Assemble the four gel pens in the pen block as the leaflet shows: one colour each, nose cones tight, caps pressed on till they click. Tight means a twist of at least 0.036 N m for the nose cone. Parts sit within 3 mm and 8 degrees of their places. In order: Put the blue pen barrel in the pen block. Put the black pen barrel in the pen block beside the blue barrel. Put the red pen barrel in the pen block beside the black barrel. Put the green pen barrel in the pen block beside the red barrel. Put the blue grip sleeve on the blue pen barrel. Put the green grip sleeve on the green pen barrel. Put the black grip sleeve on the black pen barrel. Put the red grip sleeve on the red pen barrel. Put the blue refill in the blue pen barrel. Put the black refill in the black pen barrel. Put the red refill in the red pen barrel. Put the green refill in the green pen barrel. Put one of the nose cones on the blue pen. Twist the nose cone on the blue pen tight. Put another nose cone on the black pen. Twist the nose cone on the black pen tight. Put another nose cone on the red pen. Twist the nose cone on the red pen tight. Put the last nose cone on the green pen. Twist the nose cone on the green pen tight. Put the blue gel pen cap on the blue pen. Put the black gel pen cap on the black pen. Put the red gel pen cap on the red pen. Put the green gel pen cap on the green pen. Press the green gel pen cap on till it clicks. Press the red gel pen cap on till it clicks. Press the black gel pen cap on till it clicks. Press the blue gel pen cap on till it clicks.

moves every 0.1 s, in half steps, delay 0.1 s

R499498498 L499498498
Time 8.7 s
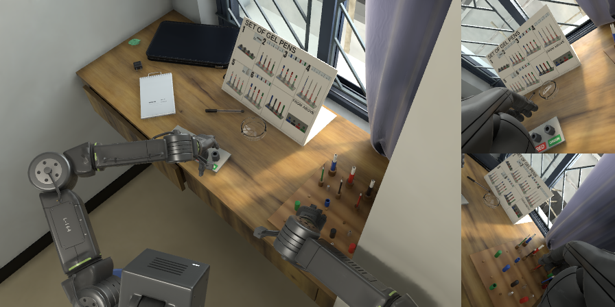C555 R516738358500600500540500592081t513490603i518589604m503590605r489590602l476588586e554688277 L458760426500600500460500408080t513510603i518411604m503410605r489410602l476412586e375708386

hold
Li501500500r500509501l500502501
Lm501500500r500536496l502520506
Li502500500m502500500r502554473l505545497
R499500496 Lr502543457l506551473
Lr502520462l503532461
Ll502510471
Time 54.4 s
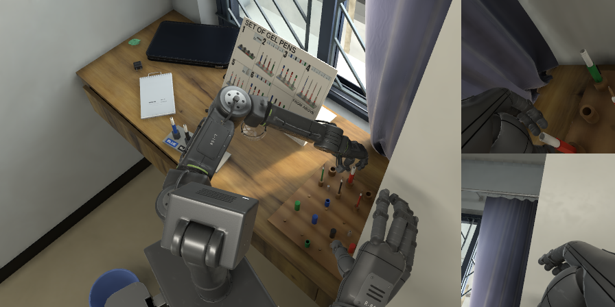C555 R526633312510542590558424529081t513490603i518589604m503590605r489590602l476588586e481676211 L567794435500600500404500473019t512476605i520444606m506445606r492467555l482467550e476717436

L497520499
hold
hold
Lt500495500i500504500m500503500
Lt500493500i500506500m500506500
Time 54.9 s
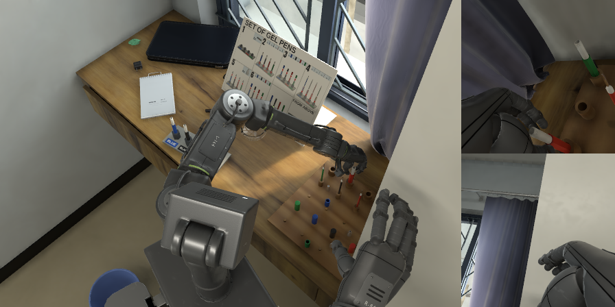C555 R526633312510542590558424529081t513490603i518589604m503590605r489590602l476588586e481676211 L566798435500600500404500473018t512476605i520445606m506446606r492467555l482467550e477720436

Li500507500
Lt500494500i500507500m500506500
Lt500494500i500507500m500506500
Li500507499m500506499
Lt501497499i500503499m500501499
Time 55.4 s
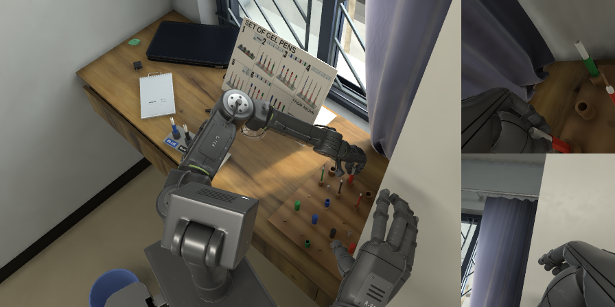C555 R526633312510542590558424529081t513490603i518589604m503590605r489590602l476588586e481676211 L567798435500600500404500473003t512469606i520453607m506453606r492467555l482467550e477720436

Ll500500499
Li499500499r500499499
hold
hold
hold
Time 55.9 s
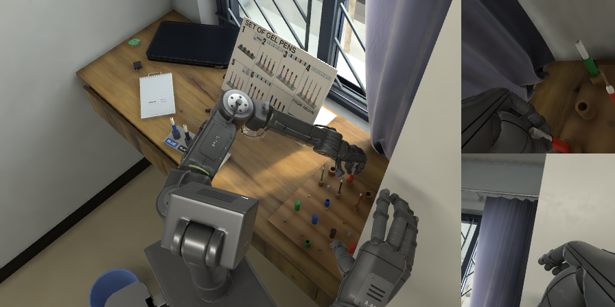C555 R526633312510542590558424529081t513490603i518589604m503590605r489590602l476588586e481676211 L566798435500600500404500473003t513469605i520453606m506452606r492466554l482467549e477720436

L497482499
L497464499
L499438498e491466503
L499418498e489458504
L499394498e482448504
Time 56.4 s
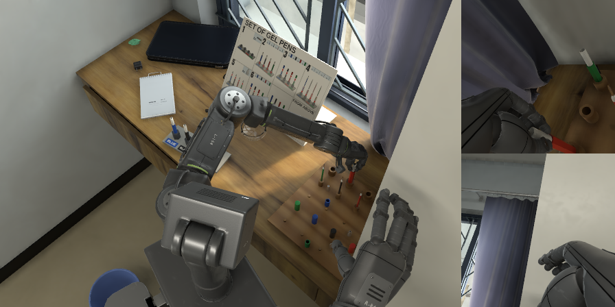C555 R526633312510542590558424529081t513490603i518589604m503590605r489590602l476588586e481676211 L567790435500600500404500473003t513469605i520453606m506452606r492466554l482467549e475716436

L497378499500498500500e478444504
L490372502e472444504
L480380503500496500500e465448504
L461402510
L444424516500496500500
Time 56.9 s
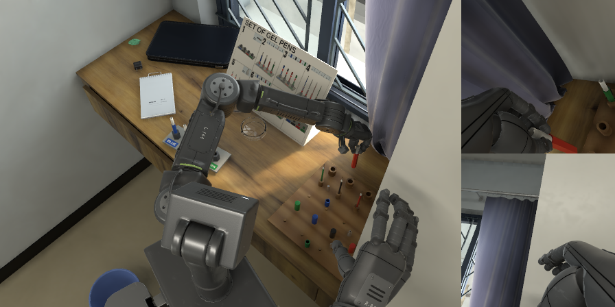C555 R526633312510542590558424529081t513490603i518589604m503590605r489590602l476588586e481676211 L564766436501600500404501471003t513469605i520453606m506452606r492466554l482467549e468705438

L420454525
L401478532501496502500
L382498539499496503500
L373512542499494503500
L366518542
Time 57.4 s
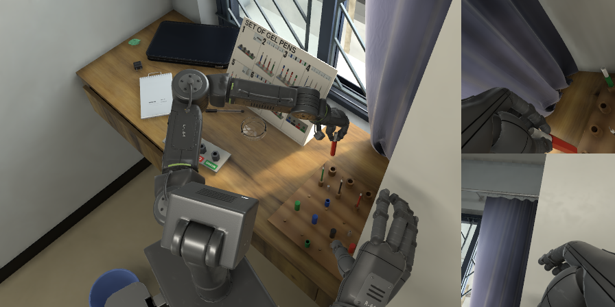C555 R526633312510542590558424529081t513490603i518589604m503590605r489590602l476588586e481676211 L547760442500600500405500469003t513469605i520453606m506452606r492466554l482467549e453705440

L365522543500496500500
L365522543500496500500
L365520543500494500500
L365520543
L365520543501494502500
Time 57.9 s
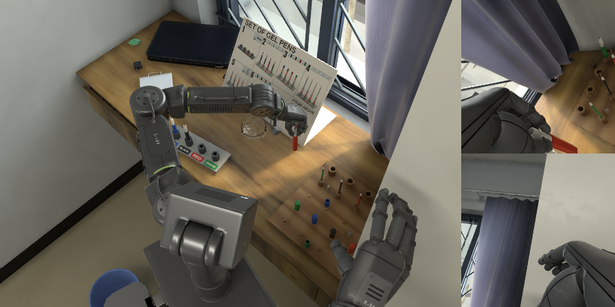C555 R525633312510542590558424529081t513490603i518589604m503590605r489590602l476588586e481676211 L516765452501600500406501465003t513469605i520453606m506452606r492466554l482467549e420717436

L365522545e393562439
L365522543501494502500
L366522542
L366522542499494503500
L367522544
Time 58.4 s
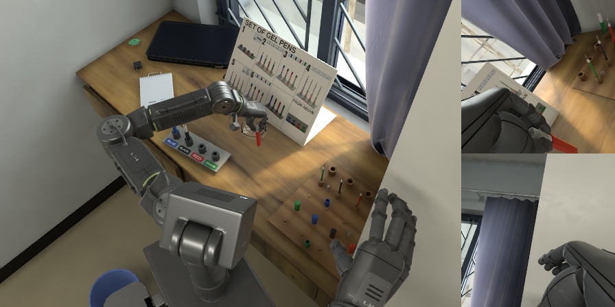C555 R525633312510542590558424529081t513490603i518589604m503590605r489590602l476588586e481676211 L491769460501600500408501462003t513469605i520453606m506452606r492466554l482467549e402727425

L367522544501494502500e440540430
L367520544e451536435
L367520544501494502500e459534440
L369524544
L373532542501496502500
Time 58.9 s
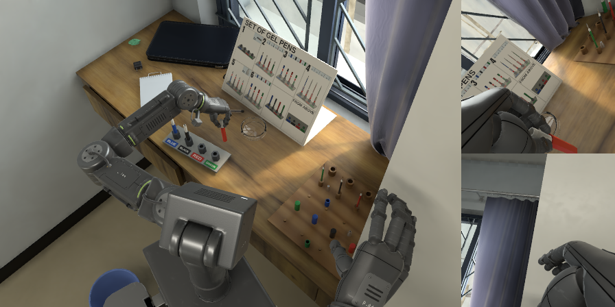C555 R525633312510542590558424529081t513490603i518589604m503590605r489590602l476588586e481676211 L460774471500600500409500458003t513469605i520453606m506452606r492466554l482467549e389737409

L392544535
L416554526
L450554516501498502500
L477546508e502516493
L494530502
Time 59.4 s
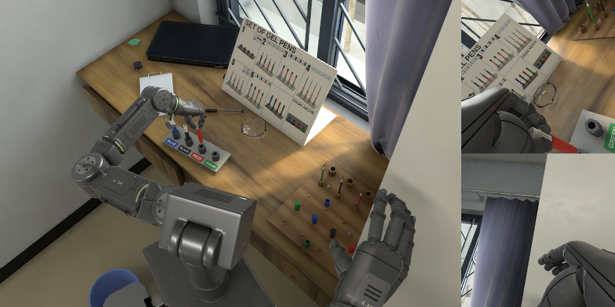C555 R525633312510542590558424529081t513490603i518589604m503590605r489590602l476588586e481676211 L444783476500600500410500457003t513469605i520453606m506452606r492466554l482467549e386739404

hold
L502502499500500500500
hold
hold
hold
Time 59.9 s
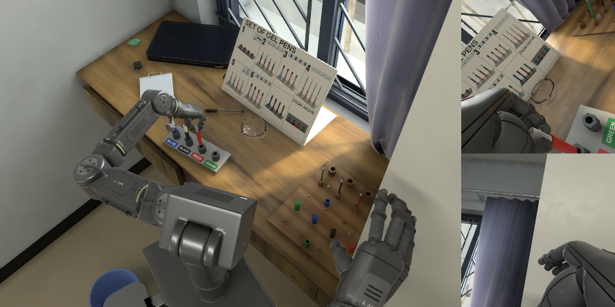C555 R525633312510542590558424529081t513490603i518589604m503590605r489590602l476588586e481676211 L443786476500600500410500457003t513469605i520453606m506452606r492466554l482467549e387741404

hold
L503498497
L505498496
L506500498
hold
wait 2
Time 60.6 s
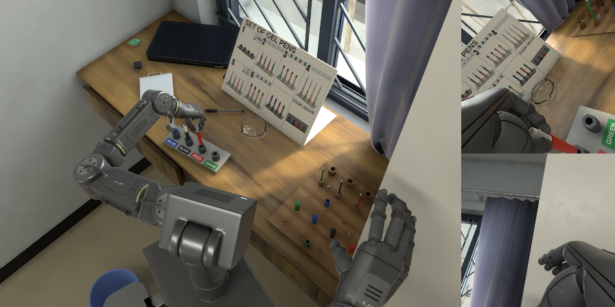C555 R525633312510542590558424529081t513490603i518589604m503590605r489590602l476588586e481676211 L444786476500600500410500457003t513469605i520453606m506452606r492466554l482467549e387741404

L502506499501492502500
L502512499501486504500
L502520499501484504500
L502522499
L502520499500494500500
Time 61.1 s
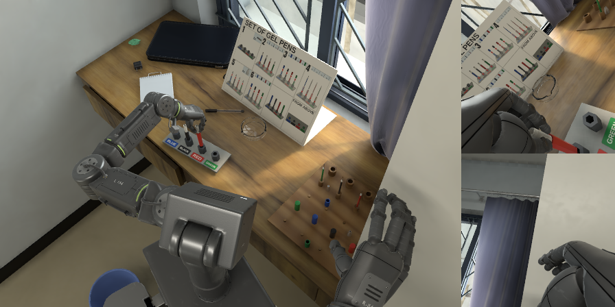C555 R525633312510542590558424529081t513490603i518589604m503590605r489590602l476588586e481676211 L444789477498600501413499450003t513469605i520453606m506452606r492466554l482467549e386740403

L502518499
L501512497
hold
hold
hold
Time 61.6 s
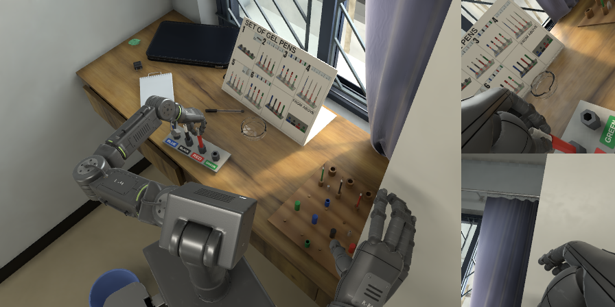C555 R525633312510542590558424529081t513490603i518589604m503590605r489590602l476588586e481676211 L444791476499600500414499449003t513469605i520453606m506452606r492466554l482467549e386741403

L502512499
L502524499
L502532499
L502528499
L501520497
hold
